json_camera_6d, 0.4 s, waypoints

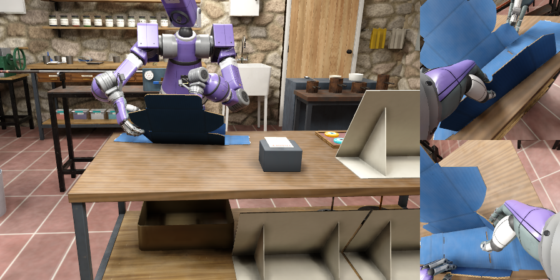R -263 -62 1375, 81 43 39, -22 85 -48, 51, tips 15 14 124, 21 81 125, 4 79 125, -12 80 122. L -89 -59 1481, -1 91 41, 21 -40 89, 0, tips 16 -40 124, 19 -53 125, 4 -51 125, -12 -49 121. Base. Camera 416, 1 -96 -29
{"right": {"position": [-0.263, -0.062, 1.375], "rotation": [0.540, -0.310, -0.783, -0.215, 0.848, -0.484], "gripper": 0.051, "thumb": [0.015, 0.014, 0.124], "index": [0.021, 0.081, 0.125], "middle": [0.004, 0.079, 0.125], "ring": [-0.012, 0.080, 0.122]}, "left": {"position": [-0.089, -0.059, 1.481], "rotation": [-0.977, -0.097, 0.189, 0.212, -0.396, 0.893], "gripper": 0.000, "thumb": [0.016, -0.040, 0.124], "index": [0.019, -0.053, 0.125], "middle": [0.004, -0.051, 0.125], "ring": [-0.012, -0.049, 0.121]}, "base": [0.000, 0.000, 0.000]}

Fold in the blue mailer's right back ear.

{"right": {"position": [-0.202, -0.055, 1.374], "rotation": [0.452, -0.385, -0.805, -0.307, 0.780, -0.546], "gripper": 0.050, "thumb": [0.015, 0.014, 0.124], "index": [0.021, 0.079, 0.126], "middle": [0.004, 0.080, 0.125], "ring": [-0.012, 0.080, 0.122]}, "left": {"position": [-0.088, -0.054, 1.483], "rotation": [-0.978, -0.092, 0.186, 0.207, -0.394, 0.896], "gripper": 0.000, "thumb": [0.016, -0.070, 0.110], "index": [0.019, -0.038, 0.118], "middle": [0.004, -0.043, 0.121], "ring": [-0.011, -0.043, 0.118]}, "base": [0.000, 0.000, 0.000]}
